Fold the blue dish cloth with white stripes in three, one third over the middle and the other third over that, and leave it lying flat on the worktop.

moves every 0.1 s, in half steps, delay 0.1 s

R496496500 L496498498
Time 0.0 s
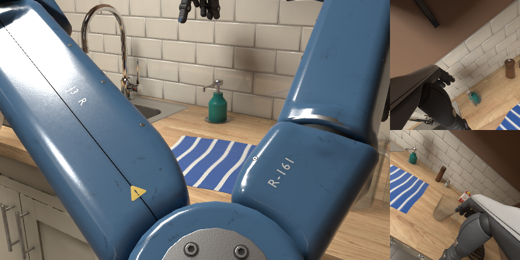C520 R562556411500600500556500583136t521485675i530648677m506649678r482650673l460647646e496554306 L498527561499600500444499417136t522516675i530351677m506351678r482350673l460353646e376503560

R494494512t500503501i500497501m500496500r500496500l500497501 L492500490t500497501i500503501m500504500r500504500l500503501
R490490530500498500500t500507501i500493501m500493500r500493500l500495503 L488502476t500493501i500507501m500507500r500507500l500505503
R483488552500496500500t500510501i500490501m500490500r500490500l500493504 L484510460500498500500t500490501i500510501m500510500r500510500l500507504e500496500
R479488572500494498500t500511500i500490500m500489500r500490500 L483522446500496500500t500489500i500510500m500511500r500510500l500506503e494484502
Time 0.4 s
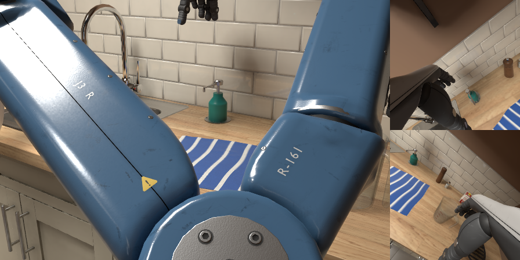C520 R561555415500600500555500584132t521490677i530642678m506644678r482644673l460644648e499552306 L496528558499600500445500417132t522510677i530357678m506356678r482356673l460356648e376504560

R475494584502494498500t500510500i500490500m500489500r500489500l501494503 L481534440t500490500i500510500m500511500r500511500l500506503e498494502
R473500590502494500500t500510500i500490500m500489500r500489500l501494503 L479542438500498500500t500490500i500510500m500511500r500511500l500506503e500492500
R475506592502494500500t500510500i500490500m500489500r500489500l500492503 L481548440500498500500t500490500i500510500m500511500r500511500l500506502e500496500
R475510594502494498500t500511500i500490500m500489500r500490500l500491503 L481552444500496500500t500489500i500510500m500511500r500511500l501507503e506510498
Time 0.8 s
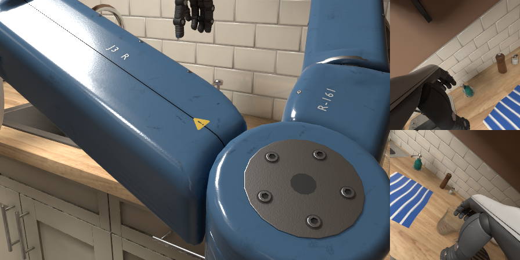C520 R556555433500600499551501586106t521503677i530629678m506630678r482630673l461635652e509542311 L493536545500600501447501415106t522497677i530371678m506370678r482370673l460365652e374502561

R473516592504494498500t500511500i500489500m500489500r500489500l500493503 L483558448t500489500i500511500m500511500r500511500l501507503
R475518592504494498500t500511500i500489500m500489500r500489500l500492502 L485560452498498500500t500489500i500511500m500511500r500511500l500509502
R475522590506494500500t500511500i500489500m500489500r500489500l500491501 L484562458498498500500t500489500i500511500m500511500r500511500l500511501
R475526588506494500500t500510500i500489500m500489500r500489500l500490500 L484564462498496502500t500490500i500511500m500511500r500511500l500510500
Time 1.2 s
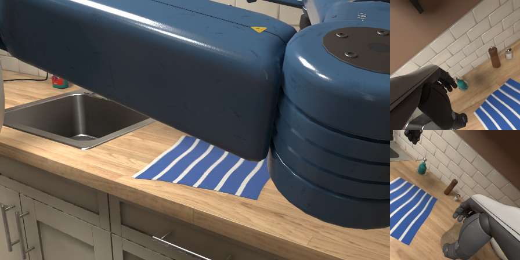C520 R552559453500600498547501588078t521516677i530616678m506616678r482616673l461624655e521525318 L490549534501600501449501414078t522484677i530384678m506384678r482384673l461376655e374506561

R475528582506494498500t500510500i500489500m500489500r500489500l500490500 L486562466t500490500i500511500m500511500r500511500l500510500e510534492
R479528574504494498500t500509500i500489500m500489500r500489500l500490500 L488560470500498500500t500491500i500511500m500511500r500511500l500510500e512530490
R479530568504496500500t500509500i500494500m500495500r500495500l500490500 L490558474t500491500i500506500m500505500r500505500l500510500e508532492
R481536570506496500500t500508500i500495500m500495500r500495500l500489500 L490562476500498500500t500492500i500505500m500505500r500505500l500510500e506538492
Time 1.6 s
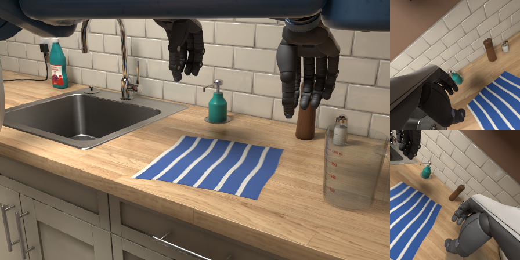C520 R547566470500600499543501590052t521528677i530602678m506602678r482603673l461611655e530497330 L488562528500600501451501413053t522472677i530398678m506398678r482398673l461389655e376514559

R479544572506494498500t500507499i500494499m500497499r500497500 L490566476500496500500t500497499i500504499l500507500e510542488
R479552572504494498500t500499500i500498500m500497500l500501500 L492572480500496500500t500502500i500502500m500501500r500501500l500501500e508542488
R479560570504494498500t500500501l500500499 L492574482500496500500t499500500i500501500m500501500r500501500l500501500e506544488
R481568566504494500500t501507499i500496499m500498500l500499500e521472608 L492576484500496498500t500492499i500504499m500502499l500501500e502544488
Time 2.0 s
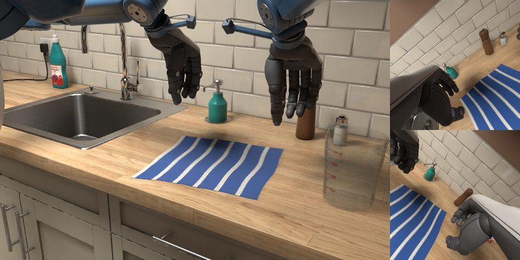C520 R544577485500600499539501592043t521534676i530597678m506598678r482599673l461604655e536477350 L487577523500600501453501412046t522468676i530402678m506401678r482400673l461396655e377522558

R481572558504494500500t500501500i500501500m499500500l500499500e519494600 L492574486t501478495i500511497m500506498l500502500
R485566544504494498500i500501500m500501500l500499500e517514578 L494564490500498500500t500500501i500499500m499500500
R490558528506496498500m500501500e511516560 L496554492500498500500t500506502m500498501
R494544516506498500500t500499500e507508548 L498536492500498498500t499511503
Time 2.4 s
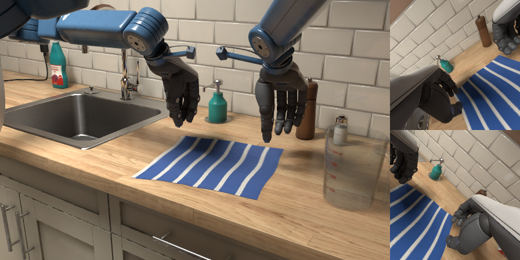C520 R541592496500600499535500594042t521535676i530598678m505598678r482599673l461603655e540473370 L486593521500600501455501411032t522458675i530406677m505404677r483401673l461398655e377531556

R494532510504498500500e506508536 L494526494
R496514504 L496510498
R496504500
hold
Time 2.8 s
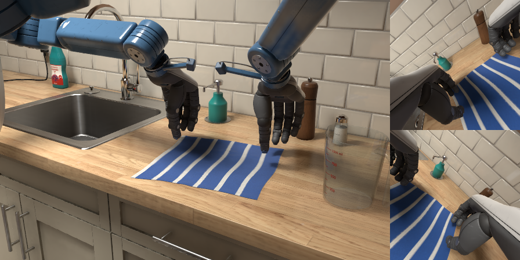C520 R540598499500600501533499594042t522535676i530598678m506598678r482599673l461602655e540474377 L486598520501600501455502411042t521465677i530402678m506402678r483401673l461398655e376534555

hold
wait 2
L496496500
R494494498 L494496500
hold
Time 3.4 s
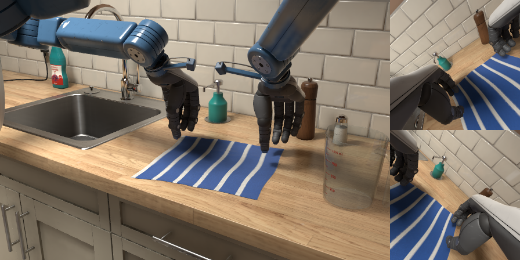C520 R540598499500600502534498594042t522535676i530598678m506598678r482599673l461602655e541475376 L486598520501600501455501411042t521465677i530402678m506402678r483401673l461398655e376534555

hold
R498498500
hold
R498502500 L498502498
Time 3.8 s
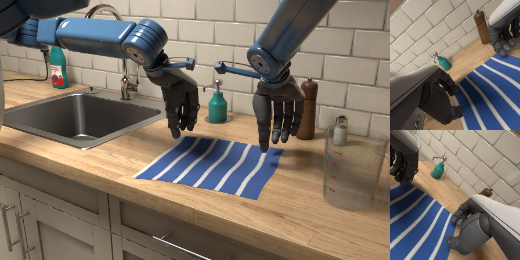C520 R540598498500600502534498594042t522535676i530598678m506598678r482599673l461602655e541475376 L485598520501600501455502411042t521465677i530402678m506402678r483401673l461398655e376534555

R498512498e502502518 L496512496
R500522496e502500526 L496524496
R500530496e502504530 L498532498
R498532498 L498534500
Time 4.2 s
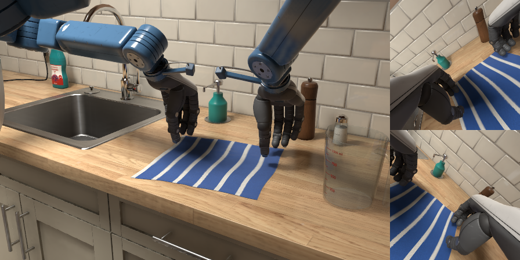C520 R540601498500600502534498594042t522535676i530598678m506598678r482599673l461602655e541475378 L485602519501600501455501411042t521465677i530402678m506402678r483401673l461398655e376536554

R496526498 L498528500
R498518498e502504524 L496520500
R498510498e500494528 L496512498
R496506500 L496506500
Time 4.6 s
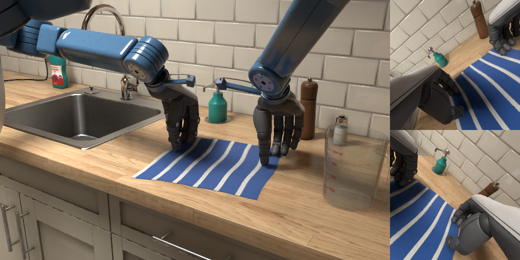C520 R540607498500600502533499594042t522535676i530598678m506598678r482599673l461602655e541477381 L485608519501600501455501411042t521465677i530402678m506402678r483401673l461398655e376539553

R498508500
L498504500t500501500
Rt501500501
R498506498 Lt500502500
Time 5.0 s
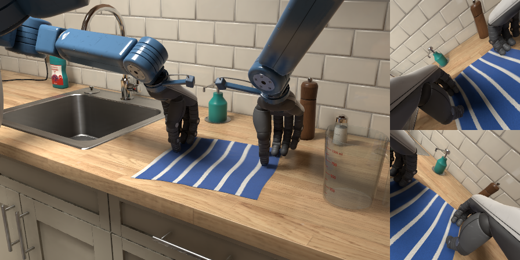C520 R540607498500600501534499594042t521534676i530598678m506598678r482599673l461602655e541475383 L485608519501600501455501411041t521464677i530402678m506402678r483401673l461398655e376539553

R498506496t500502500i500497500m500497500r500497500l500497500 Lt500497500i500502500m500503500r500503500l500503500
R496504494t500505500i500495500m500495500r500495500l500495500 L496504496t500496500i500504500m500505500r500505500l500505500
R494504492r500495500l500495500 L494502494l500505500
R494502492t500504500i500495500m500495500r500495500l500495500 L494502494t500496500i500504500m500505500r500505500l500505500
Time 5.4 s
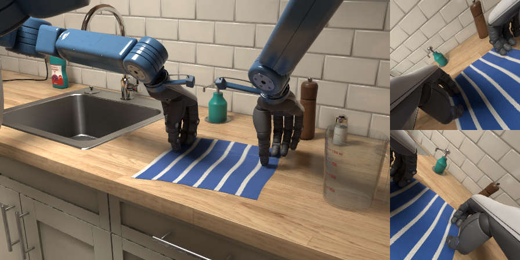C520 R540607498500600501534499594037t521537676i530594678m506595678r482595673l461599655e541475383 L485608519501600500455501411036t521462676i530405678m506405678r483405673l461401655e376540553

R496502492502500498500t501504500i500495500m500495500r500495500l500495500 L496502494t500497500i500504500m500505500r500505500l500505500
R496502492t501504500i500495500r500495500l500495500 L494502494t500497500i500504500m500505500r500505500l500505500
R494502490502500498500i500495500m500495500r500495500l501495500 L494502492504500500500t501497500i500504500m500505500r500505500l500505500
R494502490t500504500i500495500m500495500r500495500l501495500 L494502492t501497500i500504500m500505500r500505500l500505500
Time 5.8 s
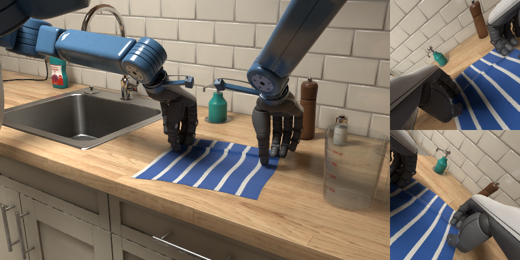C520 R540607497501600501533499594027t521541676i530589678m506590678r482590673l460593655e541476381 L485608518501600501455501411027t521458676i530409678m506410678r483410673l461407655e376540553

R494502490t500503500i500495500m500495500r500495500l500495500 L494502492504500498500i500504500m500505500r500505500l500505500
R494502492504500500500t500503501i500495500m500495500r500495500l500495500 L494502494t501498501i500504500m500505500r500505500l500505500
R494502492t500502501i500495500m500495500r500495500l500495500 L494502494i500504500m500505500r500505500l500505500
R494502490502500498500t501503500i500495500m500495500r500495500l500495500e502508496 L494502492502498500500t500498501i500505500m500505500r500505500l500505500
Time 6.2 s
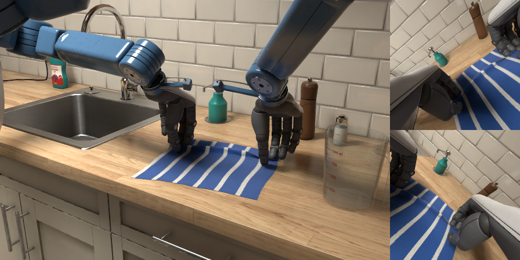C520 R539607495501600503533497594014t521547676i530583678m506583678r482583673l461586655e541478377 L484608516502600503455503411016t521453676i530414678m506417678r483417673l461414655e376540552

R494502490502500498500t501504500i500494500m500495500r500495500l500495500e500502502 L494502492504500498500t500498501i500505500m500505500r500505500l500505500
R494502490504500498500t500503500i500494500m500495500r500495500l500495500e500504500 L494502492t501498501i500505500m500505500r500505500l500505500
R494502492i500494500m500495500r500495500l500495500 L494502494502500500500t501497501i500505500m500505500r500505500l500505500
Rt500503501i500493500m500495500r500495500l500495500 Lt501497501i500505500m500505500r500505500l500506500
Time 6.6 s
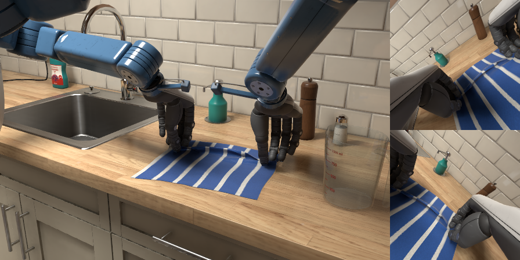C520 R538607494502600505533494594003t521553676i530577679m506577678r482577673l461580655e541478375 L483608515502600504455505411004t521447676i530420678m506423678r483423673l461420655e377541552

Ri500493499m500495500r500495500l500495500 Lt501497501i500505500m500505500r500505500l500506500
Rt500504501m500495500r500495500l500495500 Lt501496500i500506500m500505500r500505500
Rt500505500m500496500 Lt501494500i500506500
Rt501506500 Lt501495500i500507499
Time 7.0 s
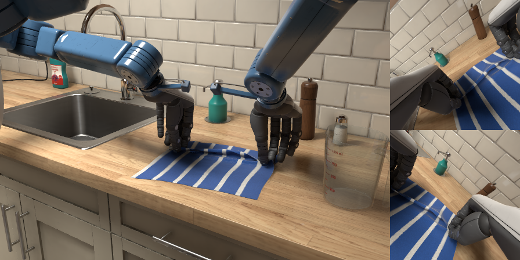C520 R538606493502600505533494594000t521555677i530571678m506571678r482571673l460574655e541478375 L483607515502600505456505411000t520444677i530425679m506428679r482429673l461427655e377541552

R500504498t501508499 Lt502484495i499509496m500506497
Rt501509497i499494498m500498499 Lt504469488i498518493m501511495
Rt503524491i498486495m501494497 Lt506456479i497525489m501514492
Rt504537483i498479491m501490494 L496504500
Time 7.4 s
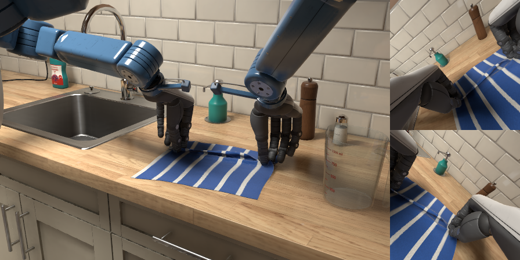C520 R538606493502600505533495594000t521558677i530571678m506570678r482570673l460572655e541478375 L484607515502600505456505411000t520444678i529427679m506428679r482430673l461427655e377541552

R498500500498500500500t506541481i498477490m501489494 L498500502500500500500
R498492504494500502500 L500492504496500502500i494522490
R500478508494500502500t505537482 L502478508494500502500e500484506
R504462514 L502464514
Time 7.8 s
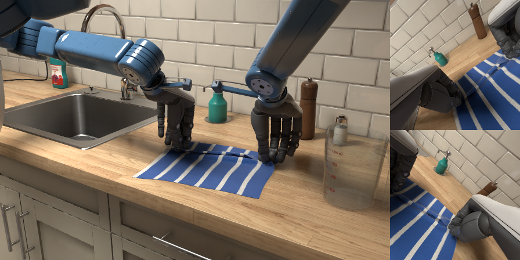C520 R538606494501600503533497594000t519563676i529573679m506569678r482570673l460572655e541475377 L484607515501600503456503410000t521441677i533427679m505430678r482430673l461427655e377541552

R504452516i499475489 L502454516i495524489
R504448516 L504450516
R504458514 L504458516
R502478508t502497501i501500499m500505500r500504500l501504500 L502476510t504459481i493523490
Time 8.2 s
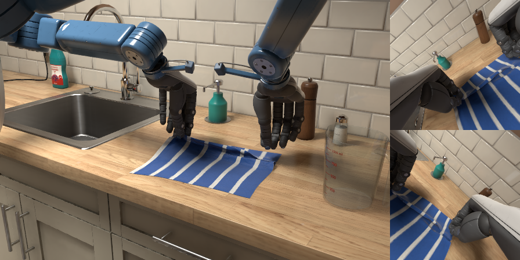C520 R540597497501600502533498594000t519563676i529573679m505569678r482570673l460572655e538466381 L485598519501600502456502410000t523440677i535427679m505430678r482430673l461427655e377536554

R500494502498500500500
Rm500504500r500504500 L498500498
Rt503513495i499490496m501498499 L496500498500500500500i497527488m502511494
Rt503517494i498488496m501495498 L496498498
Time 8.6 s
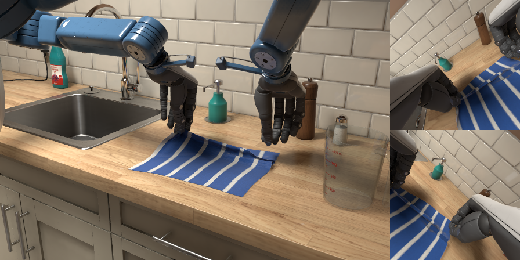C520 R540595498500600501533499594000t520561676i530575679m505573678r482574673l461576655e537462383 L486596519501600502456502410000t520439677i529423680m505429678r482430673l461427655e377534554

Rt503512496i499491497m500496499
Rt502504498i499495498m500498499 L496498498i495526489
R496498500t501497500i500499499m499500500
Rm500501500
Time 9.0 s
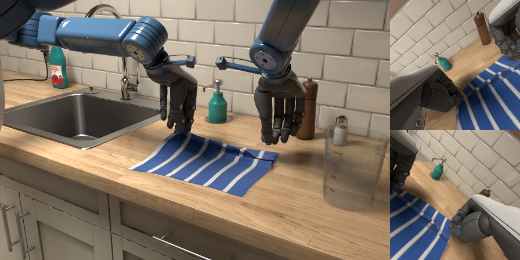C520 R540595498501600501533499594000t520562676i530574679m506573678r482574673l461576655e537462383 L485596519501600502456502410000t520439676i530424680m506428678r482430673l461427655e377534554

Rt501500499 Li500529488
Ri500498500m501500500
Rm500499500
hold
